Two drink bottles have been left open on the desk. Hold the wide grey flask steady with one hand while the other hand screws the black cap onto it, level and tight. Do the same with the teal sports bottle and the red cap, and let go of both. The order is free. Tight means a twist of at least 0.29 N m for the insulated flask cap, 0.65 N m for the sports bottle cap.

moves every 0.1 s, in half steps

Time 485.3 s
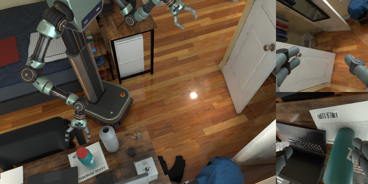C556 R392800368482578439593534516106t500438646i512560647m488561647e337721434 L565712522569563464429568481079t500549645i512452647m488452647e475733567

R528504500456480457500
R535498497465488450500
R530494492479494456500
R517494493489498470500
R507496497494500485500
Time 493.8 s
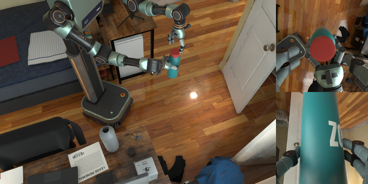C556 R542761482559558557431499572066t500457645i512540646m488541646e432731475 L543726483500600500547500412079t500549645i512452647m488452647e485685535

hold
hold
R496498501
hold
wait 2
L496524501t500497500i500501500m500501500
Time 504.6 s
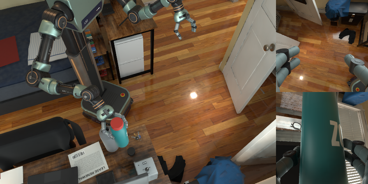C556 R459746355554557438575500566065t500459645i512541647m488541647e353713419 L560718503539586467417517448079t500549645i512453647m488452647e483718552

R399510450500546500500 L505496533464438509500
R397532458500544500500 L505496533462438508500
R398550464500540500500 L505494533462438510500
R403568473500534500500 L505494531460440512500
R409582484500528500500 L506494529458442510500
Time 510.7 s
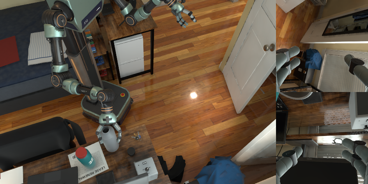C556 R452764352507567426598508517071t500456646i512543647m488543647e375735434 L566713521569563464539426445079t500549645i512453647m488452647e475733566

R602566522545480499500
R580582531543490499500
R557588535540500500500
R535574534532504501500
R520552527522504501500
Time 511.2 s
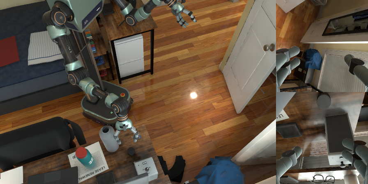C556 R470786360510589455597501523071t500455645i512544646m488544647e400733436 L566713521569563464539426445079t500549645i512453647m488452647e475733566

R507526517510502500500
hold
R495498503
hold
hold
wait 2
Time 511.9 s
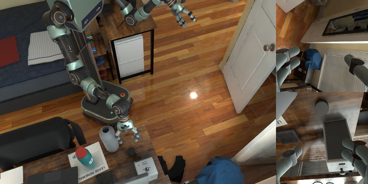C556 R470788361510590457598500522071t500455645i512544646m488544647e402732436 L566713521569563464539426445079t500549645i512453647m488452647e475733566

R498496500
hold
hold
hold
R500502502 L498502502
R500512502e508510499 L498512502e500512498
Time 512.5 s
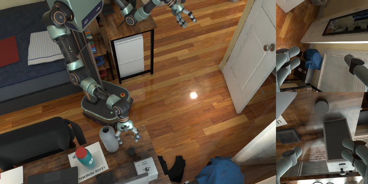C556 R470789361510590457598500522071t500455645i512544646m488544647e402732436 L566714521569563464539426445079t500549645i512453647m488452647e475733566

R497524504e506526499 L498526502e502528498
R497538504e506536499 L500540502e500538500
R498548502500500500500e508536501 L500548502e497544504
R500544502e508538501 L499546504e498542502
R500536502e506538499 L497538504e502540500
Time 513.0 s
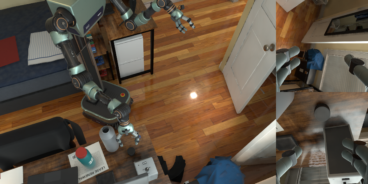C556 R470801361509590457598500522071t500455645i512544646m488544647e403742437 L566726521569563464539426445079t500549645i512453647m488452647e474743567

R497538504e506540499 L497538504e502540500
R498538502e504538499 L497538504e502540498
R498538502e506538499 L498540502e502540500
R500534502e504538499 L500538502e502538498
R499538504e504540501 L500540502e502540498
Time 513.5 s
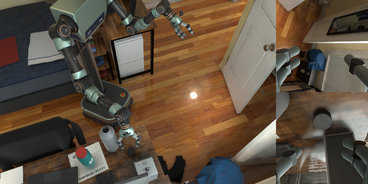C556 R470812361509590457598500522071t500455645i512544646m488544647e403753436 L566737521569563464539426445079t500549645i512453647m488452647e474755567

R497536504e504540499 L497536504e502540498
R498528502e502538498 L497528504e507534497
R498512502e503524496 L498514502e509522497
hold
hold
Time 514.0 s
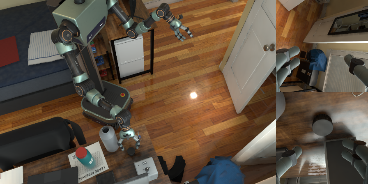C556 R470817361509590457598500522071t500455645i512544646m488544647e402761436 L566742521569563464539426445079t500549645i512453647m488452647e475762566

hold
hold
R500502502t500501500i500499500m500499500
R502522502t500503500i500498500m500498500
R502544502t500506500i500495500m500495500
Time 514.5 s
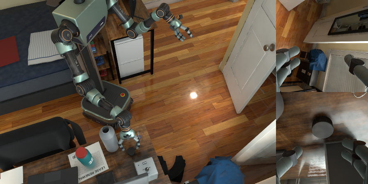C556 R470821361509590457598500522069t500457646i512543646m488542647e403761437 L566742521569563464539426445079t500549645i512453647m488452647e475762566

R502558502t500502500i500498500m500498500
R500562502t500499500
R500552502i500501500m500501500
R499540504
R497518504500498498500
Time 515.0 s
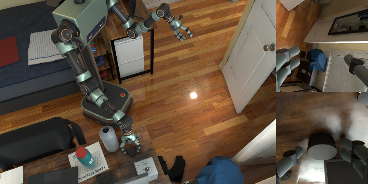C556 R471835361510590457597500522066t500457646i512541646m488541647e409759438 L566742521569563464539426445079t500549645i512453647m488452647e475762566

R498504502
R496502501500500500500
hold
Rt500504500i500496500m500496500
Rt500505500i500495500m500495500
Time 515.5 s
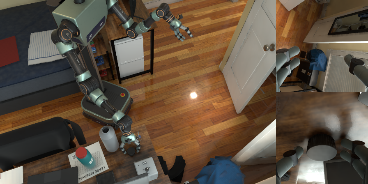C556 R471835361511590458597499523064t500459646i512541646m488540647e409759438 L566742521569563464539426445079t500549645i512453647m488452647e475762566

Rt500505500m500495500
Rt500505500i500495501m500495500
Rt500505500m500495500
Rt500505500i500495500m500495500
Rt500505500i500499500m500495500
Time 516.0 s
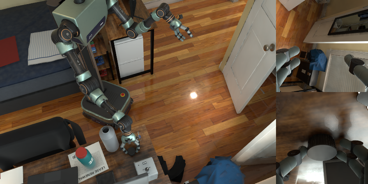C556 R471835361511590458597499523052t500466646i512539647m488532647e409759438 L566742521569563464539426445079t500549645i512453647m488452647e475762566

Rt500505500i500501500m500495500
Rt500505500m500495500
Rt500503499i500496500m500497499
Rt500509497i500490499m500492498
Rt500515496i500485499m500487497
R496496501t500515496i500486498m500486497
